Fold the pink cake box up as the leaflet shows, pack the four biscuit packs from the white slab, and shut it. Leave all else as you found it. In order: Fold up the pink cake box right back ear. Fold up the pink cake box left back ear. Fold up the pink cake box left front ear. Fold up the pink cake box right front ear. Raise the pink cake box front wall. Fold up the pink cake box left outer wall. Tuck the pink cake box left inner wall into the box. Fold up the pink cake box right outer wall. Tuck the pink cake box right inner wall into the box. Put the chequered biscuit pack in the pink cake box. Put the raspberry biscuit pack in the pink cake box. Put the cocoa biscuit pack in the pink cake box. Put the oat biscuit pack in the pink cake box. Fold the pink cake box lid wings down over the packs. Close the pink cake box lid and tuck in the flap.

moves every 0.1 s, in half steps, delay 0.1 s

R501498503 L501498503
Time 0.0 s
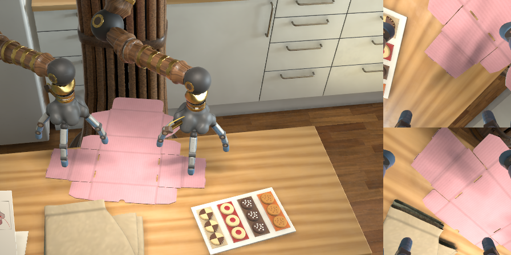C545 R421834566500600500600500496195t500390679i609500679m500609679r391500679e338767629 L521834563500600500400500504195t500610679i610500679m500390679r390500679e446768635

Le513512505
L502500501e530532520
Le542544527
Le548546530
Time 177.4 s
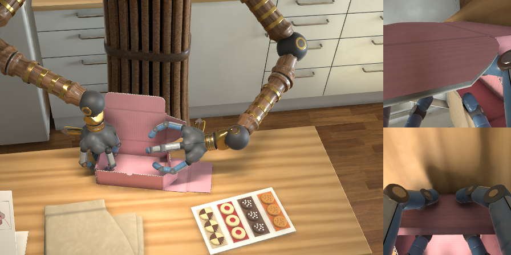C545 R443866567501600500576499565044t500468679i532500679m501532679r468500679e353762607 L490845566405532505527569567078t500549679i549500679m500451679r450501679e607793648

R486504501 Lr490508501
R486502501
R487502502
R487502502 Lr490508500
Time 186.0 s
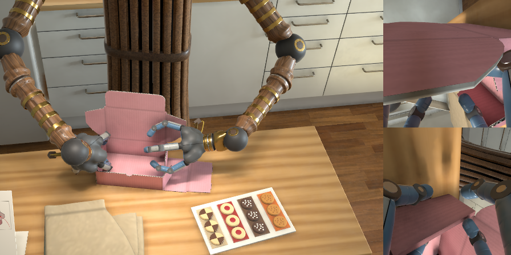C545 R437859571506575566563446556072t500457679i542500679m504548679r460502678e371768600 L488845566405530507526569568076t500545677i551500678m500449678r454496678e605794648

Rm495486499
Rm494485498r502494500
R493514508m494484497
R494508506496498507500m494483497r501494500
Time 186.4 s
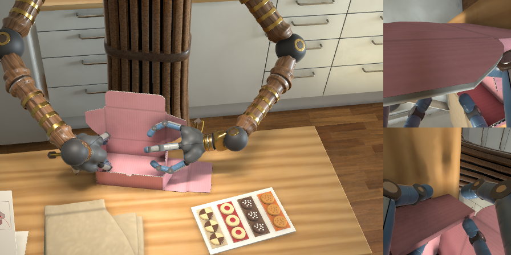C545 R437858571506575566563446556071t500457679i542500679m503548680r459501679e371768600 L489845566405530506526569568076t500544677i551500678m500449678r454496678e605794649

R494504503501498505500m493482497
R496500500506500506500m494483496 L496516507
R497498498509500505500m495483495r502495499 L495516509
R497498498510500503500m496485494 L496518511
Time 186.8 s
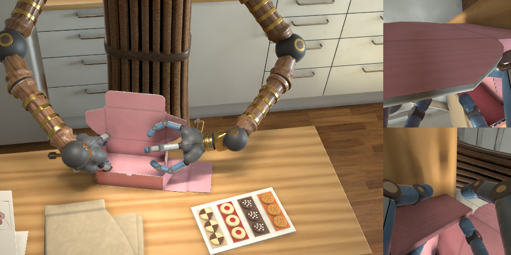C545 R437857571505571570563443553064t500457679i542500679m498541680r457499679e375768599 L488845567405530506526569568075t500543676i551500678m500449678r454496678e606794649

R495500497508500502500r503497499 L496518511
R494502499m499491496e519496490
Rm501494497
Rm502496498r504498499
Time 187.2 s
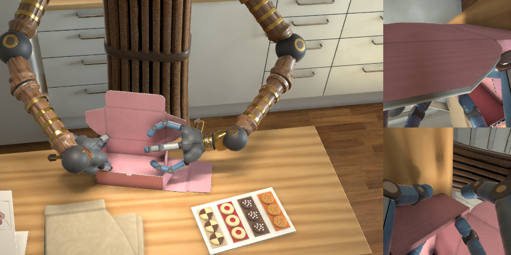C545 R437857571505568573563441551060t500457679i542500679m496536678r456498679e377768598 L488845567405531507527569567073t500542676i551500678m500449678r454495678e606794649

Rm502497498r504499498
R496508500497500501500m503498498
R495514501495498501500m503499499
R494518503493498500500m503499500
